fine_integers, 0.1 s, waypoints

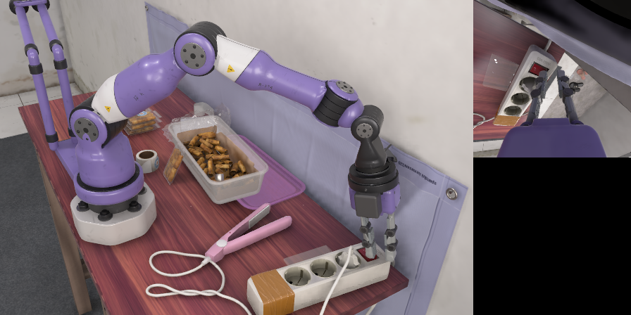R 292 -370 63, 11 -21 -97, 46 -86 23, 17. Camera -189 -721 565, 46 72 -52, 84 -54 0
29221,-36967,6338,28238,7111,757,1671

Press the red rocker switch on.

29257,-36978,5568,28231,7110,755,1671
